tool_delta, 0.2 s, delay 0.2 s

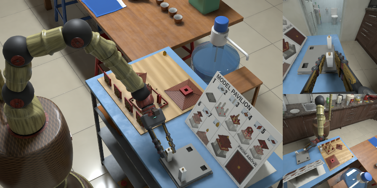R 98 1427 992, 40 53 -75, -88 0 -48, 36. Camera 1507, -1 73 68, 100 1 0

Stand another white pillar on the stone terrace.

R519500465501499500500
